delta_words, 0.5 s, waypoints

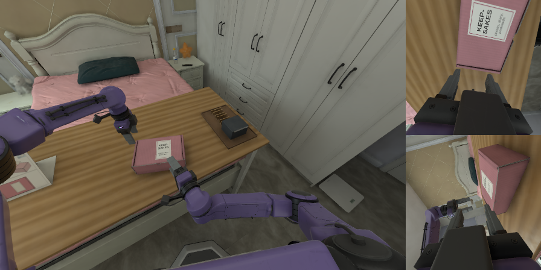R -125 521 303, -57 14 81, 3 99 -15, 50. L -329 511 449, 0 100 0, 15 0 -99, 60. Base. Head -9 48. Camera 687, 0 75 67, 100 0 0

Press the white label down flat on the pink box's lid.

done
